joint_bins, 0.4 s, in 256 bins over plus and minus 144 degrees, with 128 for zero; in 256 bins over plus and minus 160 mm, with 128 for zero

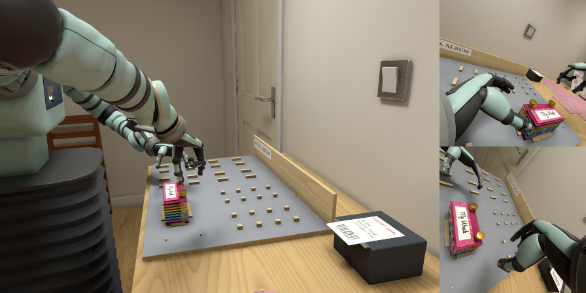R joints 64 88 -80 136 56 -48 69, 384 -231 154, 0 0 -100, 88 48 0, 28, tips 12 11 104, 13 67 105, 6 37 62. L joints 30 47 -64 116 -6 -16 137, 371 -6 110, -11 -93 -34, -99 11 0, 73, tips 13 3 105, 18 -82 106, 3 -82 106. Torso joints 293. Base. Camera 271 -861 392, 27 92 -27, 96 -29 -4

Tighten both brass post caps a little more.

done
